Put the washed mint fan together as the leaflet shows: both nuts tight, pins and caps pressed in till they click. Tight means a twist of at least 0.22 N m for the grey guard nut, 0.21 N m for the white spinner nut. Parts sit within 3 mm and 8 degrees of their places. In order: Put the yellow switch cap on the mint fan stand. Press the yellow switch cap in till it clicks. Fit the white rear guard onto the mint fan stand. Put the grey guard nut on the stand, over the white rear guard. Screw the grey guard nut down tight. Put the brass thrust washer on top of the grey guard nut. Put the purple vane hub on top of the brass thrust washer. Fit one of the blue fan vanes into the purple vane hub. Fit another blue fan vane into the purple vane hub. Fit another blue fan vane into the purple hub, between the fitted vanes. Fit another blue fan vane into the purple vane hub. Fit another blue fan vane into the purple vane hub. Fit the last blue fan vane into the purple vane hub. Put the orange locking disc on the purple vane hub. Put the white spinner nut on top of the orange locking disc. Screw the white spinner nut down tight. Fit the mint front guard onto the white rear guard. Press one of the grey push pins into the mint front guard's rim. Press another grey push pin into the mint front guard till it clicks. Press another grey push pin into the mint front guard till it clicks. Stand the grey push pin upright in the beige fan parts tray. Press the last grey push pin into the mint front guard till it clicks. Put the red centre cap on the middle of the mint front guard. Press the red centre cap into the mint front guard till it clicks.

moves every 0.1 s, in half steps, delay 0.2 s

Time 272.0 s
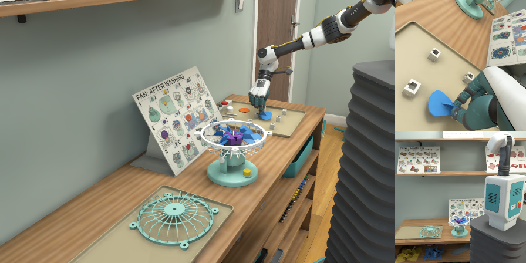C524 R571645630500600500447500415000t515539624i516553625m506544568r490540561l479539555e639554617

Rm500501499r500502499
Rl500501500
hold
hold
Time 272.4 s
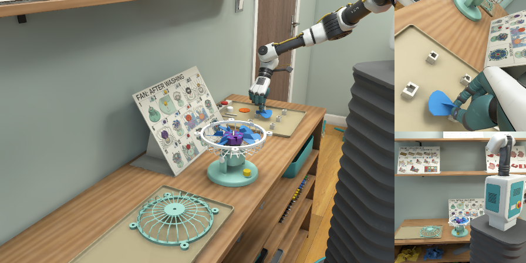C524 R571643630500600500447500415000t515539624i516553626m506545566r490542558l478541553e640552618

R500484498
R500474498
R497470493502502500500
R492472486500506500500
R481470470500512500500
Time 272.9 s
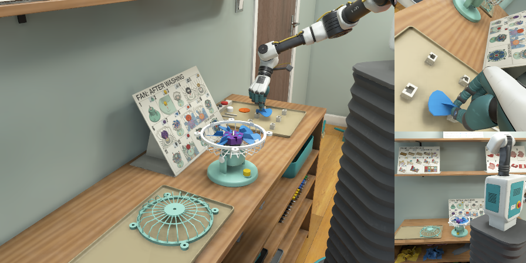C524 R571640630500600500447500415000t515539624i516553626m506545566r490542558l478541553e640548620

R469470451500518500500
R458466433502524500500
R450464423500528500500
R445464416500530500500
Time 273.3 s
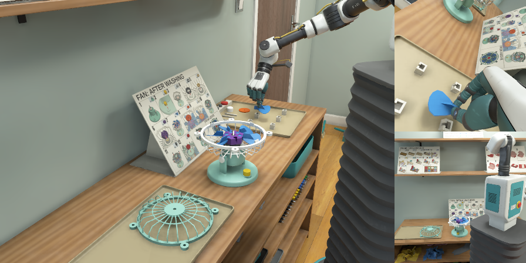C524 R566634623500600500439500421000t515539624i516553626m506545566r490542558l478541553e641540623

R443466414500532500500t501507498i501492497
R442466411500532500500t501508498i501491497m500500499r500500499l500500499
R440466411500534502500t502509497i502490496m500500498r500501499
R441464413500536502500t502511497i502489496r500501498l500501498
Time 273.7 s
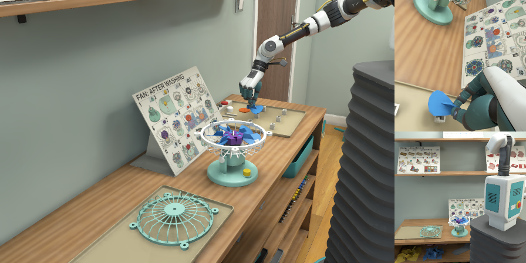C524 R554628606501600501423501436000t515539624i516553625m506545566r490542558l478541553e643545622

R441464415500536500500t502509497i502490497m500500498
R441464415502536500500t502508497i501492497
R441464415502540500500t502506498i501493497
R442462418502542500500t502508498i501492497
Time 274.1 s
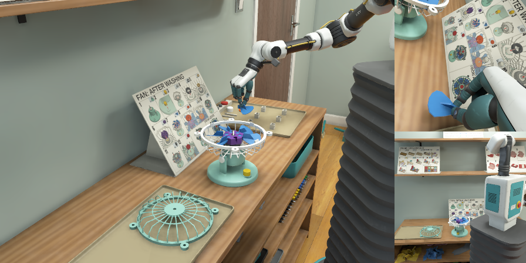C524 R542621588501600500410501457000t515540624i517553626m506545563r490543556l478542551e641569606

R442462418502544500500t502510497i501491497
R443460416502548500500t502511496i502489496
R445460416500550498500t502511496i502487495
R444458418500548498500t502512496
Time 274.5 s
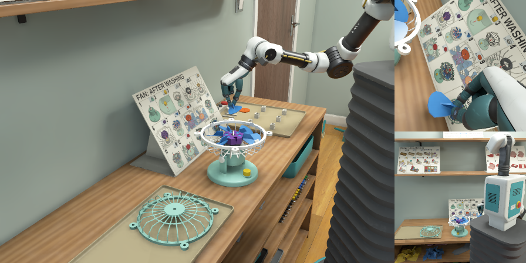C524 R529613571500600500401500486000t515540624i516553626m506545563r490543556l478542551e628587576

R446460420502544498500
R449462425502540498500t503512496
R456468433502534498500
R467474449502526500500t503510497i502489496
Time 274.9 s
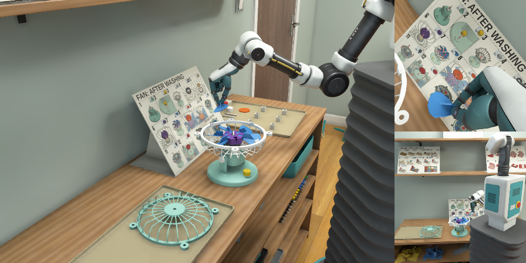C524 R516604553501600499403502524000t515540624i516553626m506545563r490543556l478542551e612588546

R479480463502518500500t502506498i501493497
R489488482502510500500t502505499i501494498
Rm500500502r500500501l501499501
R502498498i501494498r500499502l501499502
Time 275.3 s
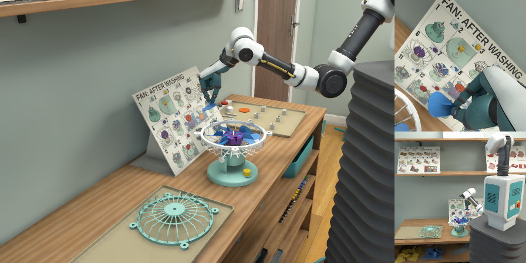C524 R510600545501600499407502537000t515540624i516553625m506545563r490543556l478542551e605583534

Rm500500502
hold
hold
hold
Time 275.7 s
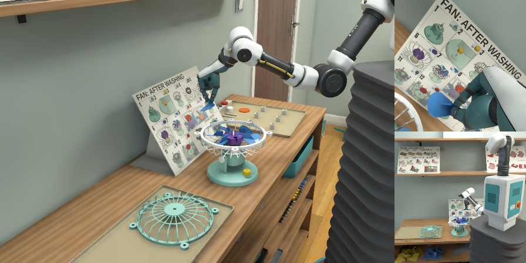C524 R510600545501600500407501538000t515539625i516553626m506545565r490542558l479541553e605583534

R504498501
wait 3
B500500501
B497497508
B490492520
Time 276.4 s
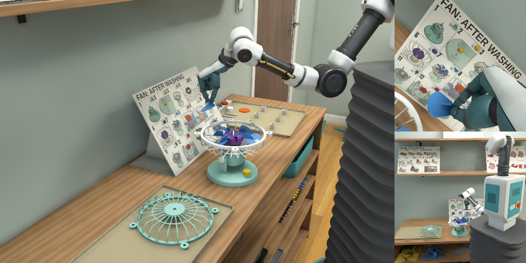C524 R510600545501600500407501538000t515539625i516553626m506545565r490542558l479541553e606583534

B483487535
B478482549
R508494502 B473477561
B469473569
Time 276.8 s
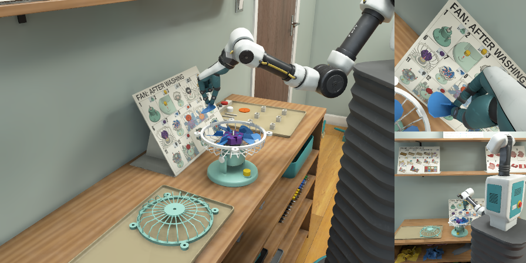C524 R512600537501600500404501529000t515539625i516553626m506545565r490542558l479541553e608584535

B468472573
B467471575
B468472574
B470473569
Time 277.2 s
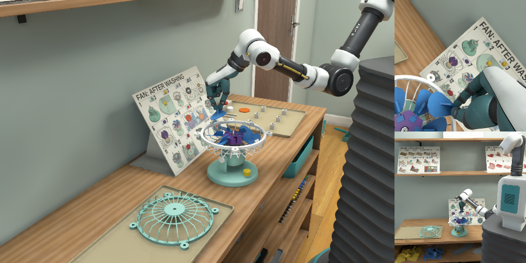C524 R519600519501600500400501508000t515539625i516553626m506545565r490542558l479541553e613583538

B474477560
B478481550
B483487537
B490493521
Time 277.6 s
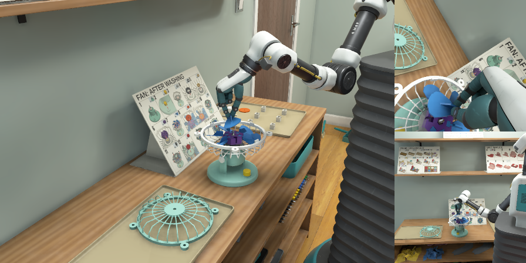C524 R527600506501600500401501490000t515539625i516553626m506545565r490542558l479541553e616583540

hold
hold
hold
hold
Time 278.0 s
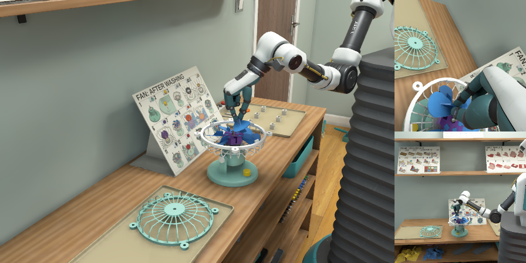C524 R530600502501600500401501486000t515539625i516553626m506545565r490542558l479541553e617583541

hold
hold
hold
hold
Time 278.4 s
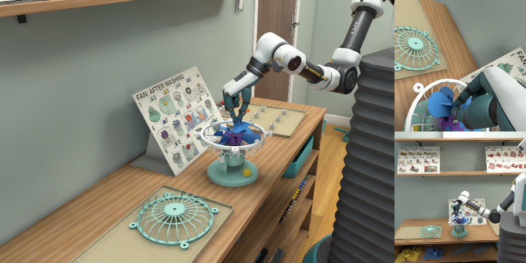C524 R529600503501600500401501486000t515539625i516553626m506545565r490542558l479541553e617583541

hold
R504512499500504502500
R504530499500508502500
R504540499500508502500
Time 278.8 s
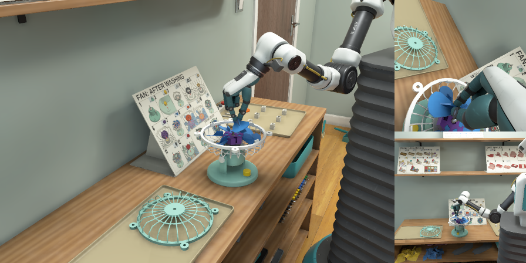C524 R529601502501600500401501487000t515539625i516553626m506545565r490542558l479541553e618584541

R504538499500506502500
R504536501
R504530501
R502516500
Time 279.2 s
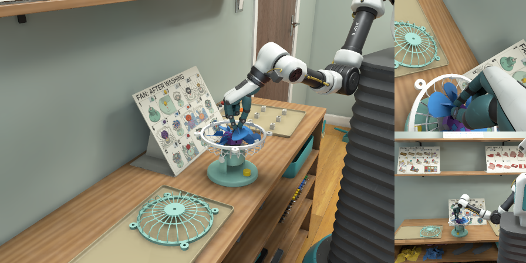C524 R529609502500600500400500492000t515539625i516553626m506545565r490542558l479541553e620585542

R502502498
hold
hold
hold
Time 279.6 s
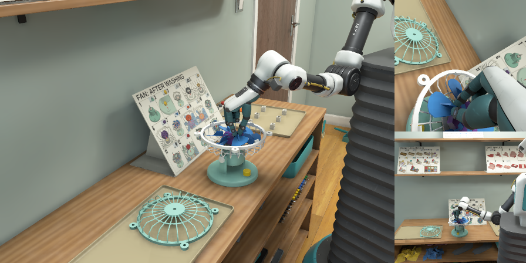C524 R530613502500600500400500492000t515539625i516553626m506545565r490542558l479541553e621586543

R504500501500498500500
R506502501500494502500
R506502501
R504502501
R504502501
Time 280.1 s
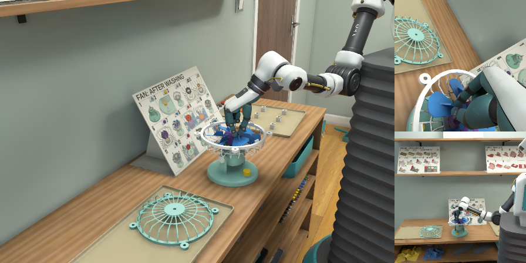C524 R530613503499600500401499489000t515539625i516553626m506545565r490542558l479541553e622586544

R502502500
hold
hold
hold
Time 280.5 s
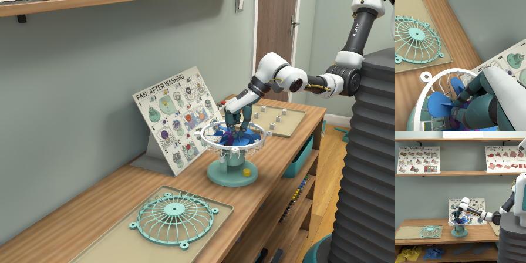C524 R530614503499600500401499489000t515539625i516553626m506545565r490542558l479541553e622586544

hold
R502498500
R502500500500502500500
R500502500500504500500
R500502498500504500500
R502504498
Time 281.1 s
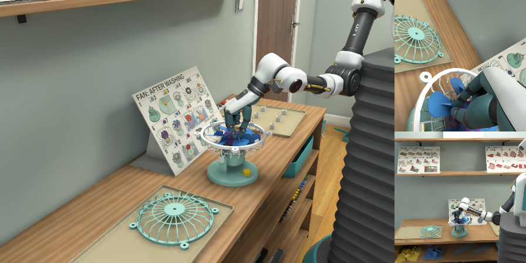C524 R529615503499600500400499491000t515539625i516553626m506545565r490542558l479541553e622586544

R502504500500502500500
R504506501
hold
hold
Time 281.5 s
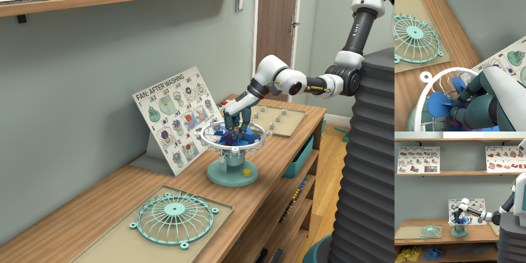C524 R529616503500600500400500492000t515539625i516553626m506545565r490542558l479541553e622586544

hold
Rt501505499i500496499
Rt500502500i500499500
Rt500499500i500501500
Rt500496500i500503500
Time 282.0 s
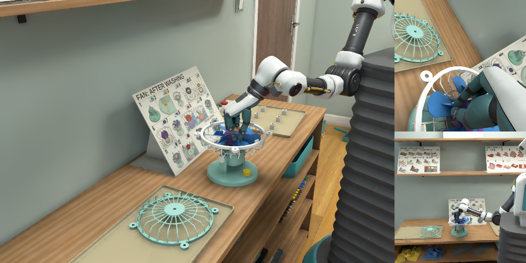C524 R530617503500600500400500492000t515539625i516554626m506545565r490542558l479541553e622586544

Rt500494499i499505499
Rm500499503r500500502l500499502
Rt500496500m500499504r500500504l500500503
Rl500499503
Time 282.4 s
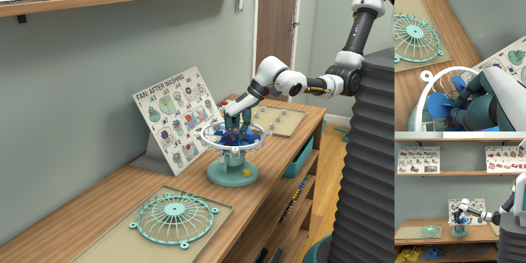C524 R530617503500600500400500492002t515535624i516558625m506544566r490542559l479541553e622586544

R502494500t501499500m500500502r499500503l500500503
R502488500t501500500m500500502
R502480498t500501500m500500502r500500502l500500502
R502474498m500500502
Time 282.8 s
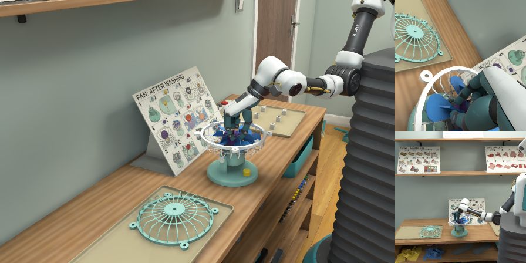C524 R529616503500600500400500492004t515533624i516559625m506544570r490542563l478540557e622586544

R502472498m500500502
R502468500m500500502r500499501
R502464498m500500502l501499501
R502474498r500499501
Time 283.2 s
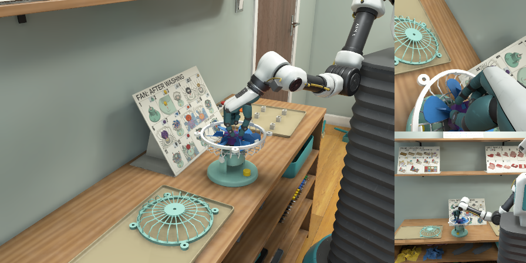C524 R529612503500600500400500492003t515534624i516559625m507543572r490542564l478540558e621586543

R504488499r500499501
R504496501
hold
R504500501500498502500
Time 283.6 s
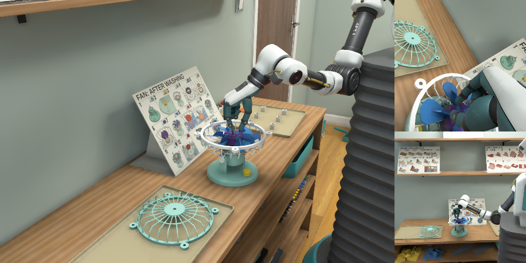C524 R529608503500600500400500492003t515534624i516559625m507543574r490540566l479539559e620585542

R506508501499490506500
R510518500498482512500
R510524500498482512500
R510526500498486510500
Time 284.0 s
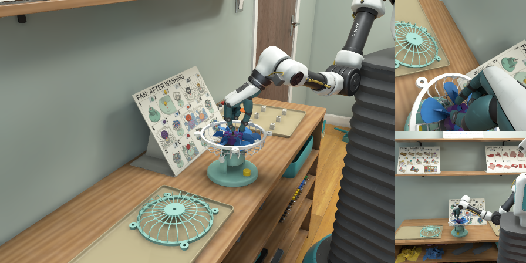C524 R530611503494600499402494483003t515534624i516559625m507543574r490540566l479539560e623587544

R506524501
R504524501
R502514500
hold
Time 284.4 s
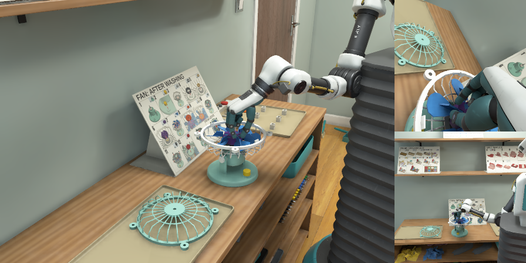C524 R531616503491600498403491479003t515534624i516559625m507543574r490540566l479539560e626589547

hold
R502496498
Rt500505500i500496500
hold
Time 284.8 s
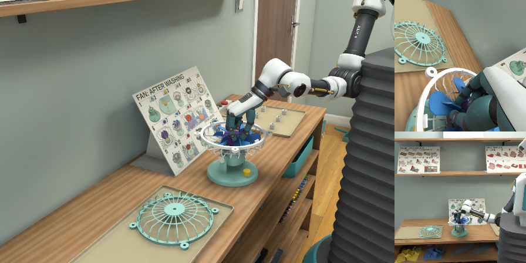C524 R531617503491600498403491479003t515534624i516559625m507543574r490540566l479539560e626589547

Rt500505500i500496500
Rt500504500i501495500
Rt500502500i500499500
R500496498500504500500t501504498i501496498m500500499r500500499l500500499
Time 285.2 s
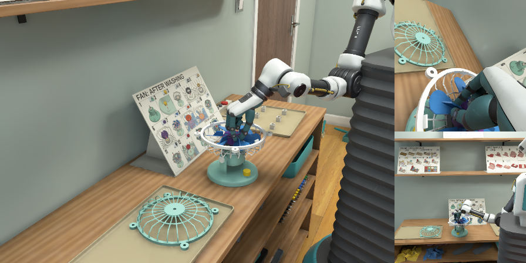C524 R531617503491600498403491479000t515538625i516556626m507543574r490540566l479539560e626589547

R500496498500508500500t501507497i501493497m500500497r500500497l500500497
R498496498500510500500l501500497
R498496498500510500500t501508498m500500497r500500497
Rm500500497r500500497l501501497
